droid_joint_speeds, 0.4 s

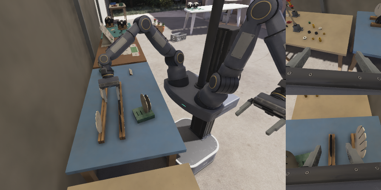R joints -9 40 -10 78 34 55 88, 597 -73 204, 19 65 -74, 96 -28 0, 59. L joints 59 -16 -42 131 54 74 35, 191 430 247, 88 -6 -47, -13 -98 -13, 110. Torso joints 483. Base. Camera 717 562 694, -35 -71 -61, -87 49 -7

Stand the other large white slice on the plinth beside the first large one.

[0.09, 0.43, -0.04, -0.77, 0.00, 0.26, 0.21, 0.46, 0.00, 0.00, -0.01, 0.00, 0.00, 0.01, 0.00, 0.00, 0.000, 0.000, 0.000, 0.000]
